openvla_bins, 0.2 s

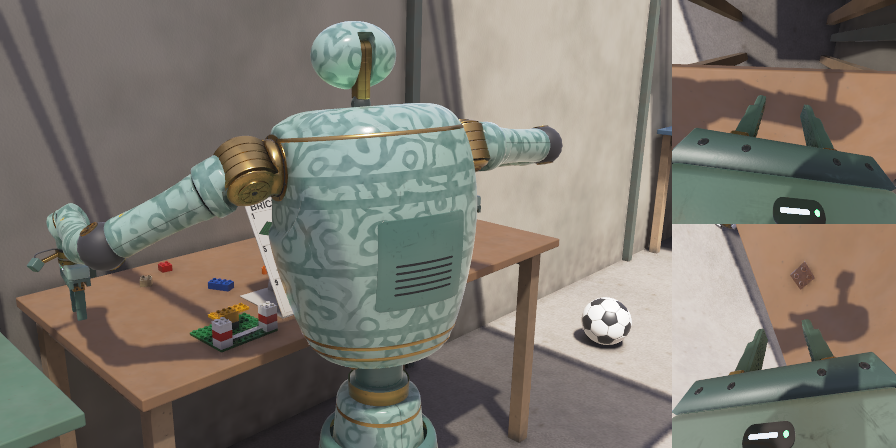R 351 31 1977, 1 96 27, -64 -20 74, 50. L -595 200 1606, 1 96 27, -51 -23 83, 50. Base. Camera 692, -1 -96 -28

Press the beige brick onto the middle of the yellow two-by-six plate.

128 128 128 128 128 128 115 128 128 128 128 128 128 115 144 130 115
